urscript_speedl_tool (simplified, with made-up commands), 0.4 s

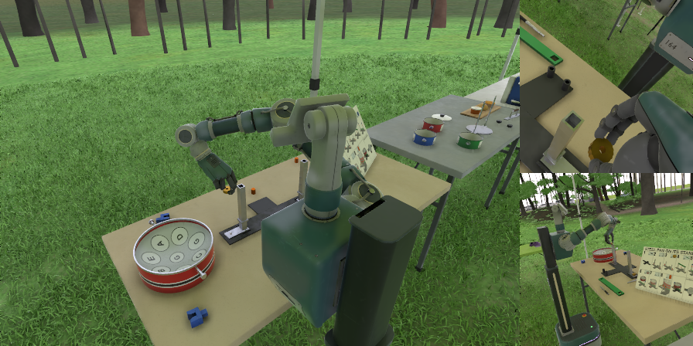R -122 604 896, 12 98 14, 77 -1 -64, 22, tips 16 27 125, 24 63 126, 6 65 125, -10 43 56, -22 42 51. Base. Camera 822, -1 52 85, 100 1 0

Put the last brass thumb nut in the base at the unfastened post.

speedl(in_tool([-0.058, 0.001, 0.272, 0.13, -0.01, -0.65]), a=5)
rq_move(235)
set_thumb([0.000, 0.000, 0.000])
set_index([0.000, 0.000, 0.000])
set_middle([0.000, 0.000, 0.000])
set_ring([0.000, 0.000, 0.000])
set_little([0.000, 0.000, 0.000])
set_base([0.000, 0.000, 0.000])
